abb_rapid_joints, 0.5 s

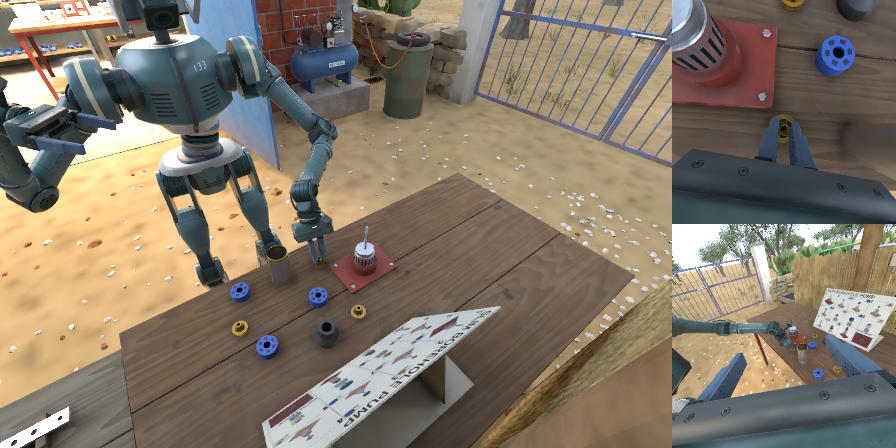R joints 12 46 32 137 -71 78 -17, 343 -218 424, 47 84 -25, 88 -48 6, 110. L joints 45 31 -59 84 -143 68 40, 574 172 23, 43 -6 -90, -11 -99 1, 15. Torso joints 439. Base. Camera 1112 -87 725, -63 37 -69, 52 86 -1
T_ROB_R: MoveAbsJ [11.9,46.0,32.4,136.8,-70.6,78.3,-16.7], vmax, fine, tool0;
T_ROB_R: g_MoveTo 110.0;
T_ROB_L: MoveAbsJ [45.2,31.2,-59.5,83.6,-142.8,67.8,39.8], vmax, fine, tool0;
T_ROB_L: g_MoveTo 14.8;
Set_torso [439.3];
Set_base [0.0,0.0,0.0];

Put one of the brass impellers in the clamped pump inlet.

T_ROB_L: MoveAbsJ [50.3,33.0,-56.5,91.0,-140.0,79.0,44.1], vmax, fine, tool0;
T_ROB_L: g_MoveTo 8.0;
